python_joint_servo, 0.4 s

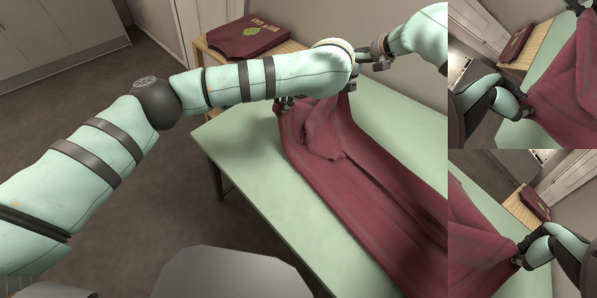R joints 83 58 -59 67 111 -67 4, 687 -246 114, 0 0 -100, 79 61 0, 2, tips 13 22 104, 18 36 103, 4 37 105. L joints 94 12 -62 77 90 -134 145, 560 -77 115, 0 1 -100, -93 -38 0, 0, tips 13 -23 104, 17 -36 103, 4 -36 104. Torso joints 175. Base. Camera 183 11 475, 52 11 -85, 15 -99 -4
right.servo_j([1.443, 1.013, -1.025, 1.166, 1.939, -1.176, 0.076])
right.gripper.move(0.002)
right.move_thumb(0.013, 0.022, 0.104)
right.move_index(0.018, 0.036, 0.103)
right.move_middle(0.004, 0.037, 0.105)
left.servo_j([1.646, 0.211, -1.076, 1.344, 1.573, -2.347, 2.526])
left.gripper.move(0.000)
left.move_thumb(0.013, -0.023, 0.104)
left.move_index(0.017, -0.036, 0.103)
left.move_middle(0.004, -0.036, 0.104)
torso.move(0.175)
base.move(0.000, 0.000, 0.000)

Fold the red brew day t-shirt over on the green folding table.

right.servo_j([1.452, 1.104, -1.011, 1.267, 1.980, -1.221, 0.125])
right.gripper.move(0.000)
right.move_thumb(0.016, 0.053, 0.091)
right.move_index(0.014, 0.019, 0.093)
right.move_middle(0.004, 0.028, 0.099)
left.servo_j([1.750, 0.228, -1.132, 1.387, 1.715, -2.363, 2.615])
left.move_thumb(0.016, -0.054, 0.091)
left.move_index(0.014, -0.018, 0.092)
left.move_middle(0.005, -0.028, 0.099)
